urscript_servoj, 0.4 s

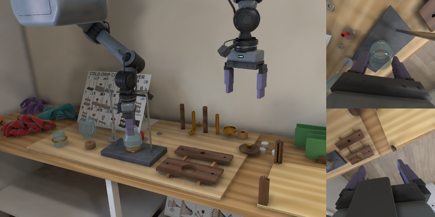R joints -22 107 -11 123 -54 -3 123, 303 -461 346, 0 0 -100, 0 -100 0, 94. L joints 53 11 -112 96 -64 -39 -53, 234 16 129, 0 0 -100, -71 -70 0, 67. Torso joints 735. Base. Camera -488 -912 611, 66 67 -33, 70 -72 -7
servoj([-0.3792, 1.8665, -0.1883, 2.1405, -0.9356, -0.0579, 2.1510]) # right
rq_move(0) # right
servoj([0.9232, 0.1888, -1.9470, 1.6678, -1.1207, -0.6804, -0.9172]) # left
rq_move(74) # left
set_torso([0.735])
set_base([0.000, 0.000, 0.0000])

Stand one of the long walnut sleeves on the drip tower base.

servoj([0.9712, 0.2147, -1.8790, 1.7829, -1.2550, -0.6479, -0.7573]) # left
